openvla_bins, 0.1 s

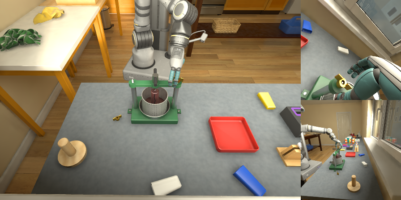R 91 -75 575, 0 67 74, -31 70 -64, 46, tips 11 9 105, 18 68 106, 3 68 105. Base. Camera 576, 0 -67 -74

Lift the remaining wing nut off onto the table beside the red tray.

129 128 128 128 128 128 143 129 128 128 128 128 128 128 128 128 128 128 128
